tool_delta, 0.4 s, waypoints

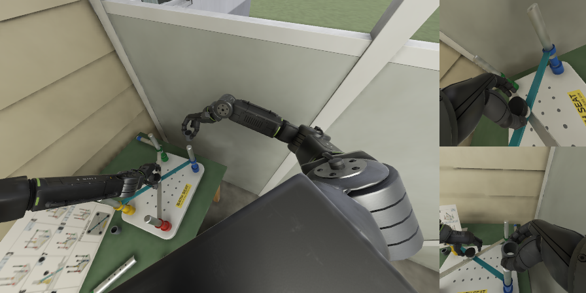R -132 470 386, -43 78 -45, -72 0 69, 27, tips 13 17 104, 20 55 106, 5 57 105, -8 36 47, -18 35 43. L -294 638 273, 2 100 3, 4 3 -100, 50, tips 12 -8 104, 20 -70 106, 5 -70 105, -8 -34 55, -18 -33 49. Base. Camera 834, 0 82 57, 100 0 0

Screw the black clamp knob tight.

R500500500500500500485t501514497i498494499m500493497r500500500l501499501 L497507502498498407495t501499500i500505500m500505500r500500500l500500500 B500500500
